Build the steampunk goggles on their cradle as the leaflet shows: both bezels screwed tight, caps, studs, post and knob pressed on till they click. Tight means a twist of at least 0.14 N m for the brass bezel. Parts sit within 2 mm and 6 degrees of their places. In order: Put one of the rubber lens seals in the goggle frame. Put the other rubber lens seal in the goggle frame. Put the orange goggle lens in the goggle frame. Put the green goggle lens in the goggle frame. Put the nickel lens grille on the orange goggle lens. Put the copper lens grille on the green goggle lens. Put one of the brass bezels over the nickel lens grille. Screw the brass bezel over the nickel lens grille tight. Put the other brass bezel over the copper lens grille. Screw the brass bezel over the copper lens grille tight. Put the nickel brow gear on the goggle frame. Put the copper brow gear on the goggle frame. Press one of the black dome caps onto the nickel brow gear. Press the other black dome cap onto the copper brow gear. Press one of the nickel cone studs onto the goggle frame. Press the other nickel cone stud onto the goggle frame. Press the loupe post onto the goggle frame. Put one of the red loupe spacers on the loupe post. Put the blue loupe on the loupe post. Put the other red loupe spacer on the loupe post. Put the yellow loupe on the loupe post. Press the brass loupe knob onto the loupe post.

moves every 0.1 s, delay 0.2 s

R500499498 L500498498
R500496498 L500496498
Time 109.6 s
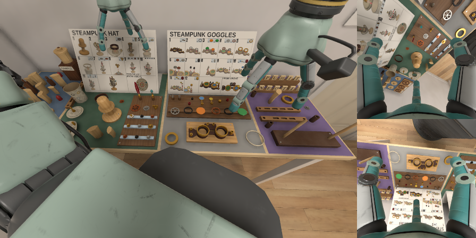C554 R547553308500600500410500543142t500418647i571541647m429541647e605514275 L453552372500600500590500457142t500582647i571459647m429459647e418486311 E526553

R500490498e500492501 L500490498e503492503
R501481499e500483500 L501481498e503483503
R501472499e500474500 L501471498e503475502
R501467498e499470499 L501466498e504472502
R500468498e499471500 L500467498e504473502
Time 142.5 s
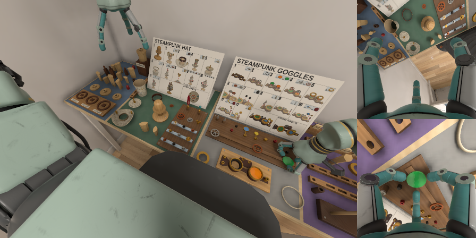C554 R619643298500600500400500496047t500468633i528516633m473516632e639564233 L453551372500600500590500457142t500582647i571459647m429459647e418486311 E526553

R500499500
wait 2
Rt500504500i496497500m504498500
hold
Ri496498500
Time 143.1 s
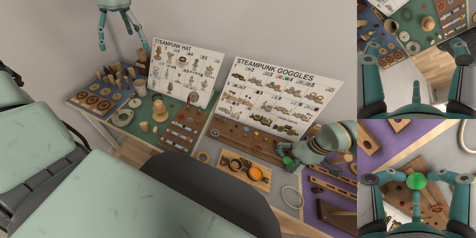C554 R619643298500600500400500496046t500469633i527515633m473515632e639564233 L453551372500600500590500457142t500582647i571459647m429459647e418486311 E526553

Rt500506500i495498500m504498500
Rt500506500i495498500m504498501
Rt500501499i499500499m501500500
Rt500502498i497498498m503498498
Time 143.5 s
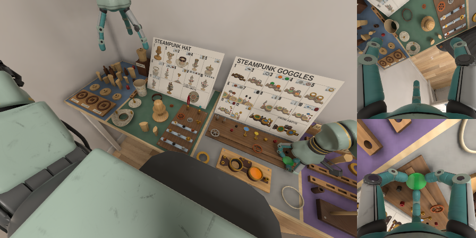C554 R619643298500600500400500496038t500472634i523514633m477513632e639564233 L453551372500600500590500457142t500582647i571459647m429459647e418486311 E526553

Rt500503497i496496496m505497496
Ri496497497
hold
R500496499i495497498
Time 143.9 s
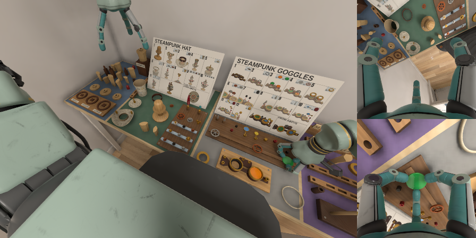C554 R619643298500600500400500496037t500473633i523513632m477513632e639564233 L453551372500600500590500457142t500582647i571459647m429459647e418486311 E526553

R499489499
R497477499e501487502
R493464499e502480501
R481461497
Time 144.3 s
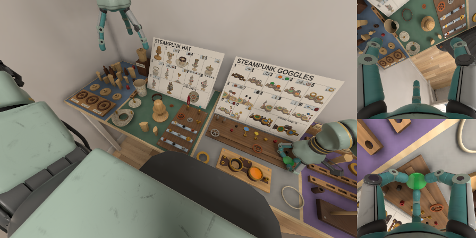C554 R619641298500600500400500496037t500473633i523513632m477513632e639563233 L453551372500600500590500457142t500582647i571459647m429459647e418486311 E526553

R462467496
R445479494
R434489494
R430495494
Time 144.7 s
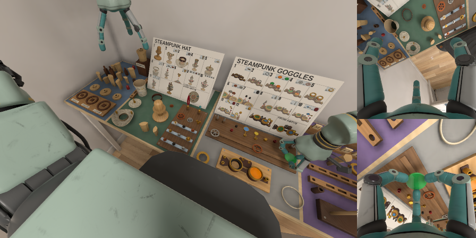C554 R612631297500600500400500496037t500473633i523513632m477513632e640558233 L453552372500600500590500457142t500582647i571459647m429459647e418486311 E526553

R429498494
R429499493500499500500
R429499493
R431500493e475509549
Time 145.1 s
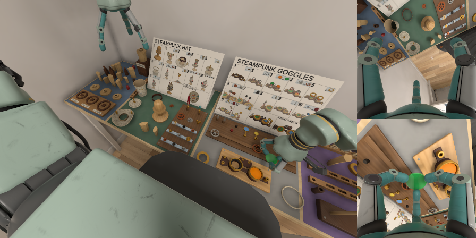C554 R590629295500600500400500496037t500473633i523513632m477513632e637559242 L453552372500600500590500457142t500582647i571459647m429459647e418486311 E526553

R435500493e472511548
R446503494e475511540
R461507495
R476509497
